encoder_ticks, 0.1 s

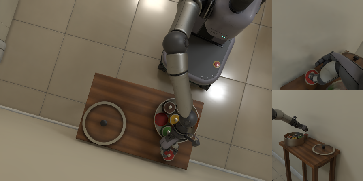R joints 125 3 38 76 79 42 -33, 685 15 91, 49 43 -76, 65 -76 0, 16, tips 12 19 104, 13 60 105, 6 36 62, -8 34 55. Torso joints 597. Base. Camera 631 -168 1388, -10 -4 -99, -41 91 0
3471,2083,2479,2909,2951,2529,1672,16,12,19,104,13,60,105,6,36,62,-8,34,55,597,0,0,2048

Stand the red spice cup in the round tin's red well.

3454,2078,2474,2891,2942,2521,1677,16,12,19,104,13,60,105,6,36,62,-8,34,55,598,0,0,2048
